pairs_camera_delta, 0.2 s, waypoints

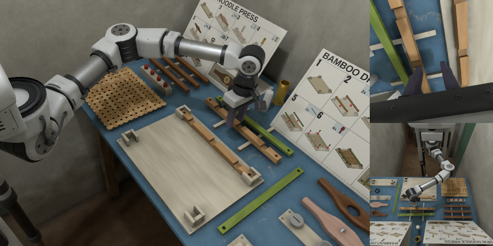R 160 -9 952, -7 70 71, -79 39 -47, 36. Base. Camera 739, 7 -70 -71

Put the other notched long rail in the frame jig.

position x=+24 y=-6 z=+21 rotation rx=+0.3 ry=+0.1 rz=-0.1 | base forward=+0 left=+0 turn_left=+0.0
